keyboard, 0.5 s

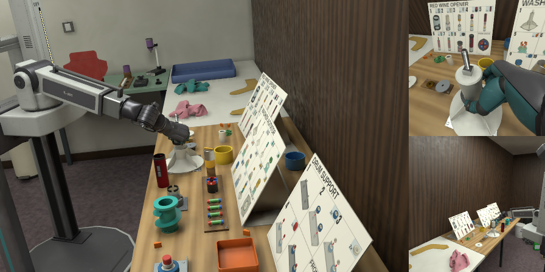R -171 672 1678, -8 78 62, 99 11 -2, 25, tips 18 14 122, 16 75 123, 7 32 70, -8 29 64, -17 31 57. Base. Camera 1555, -4 37 93, 99 10 0

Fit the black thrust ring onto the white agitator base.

> f21 x15
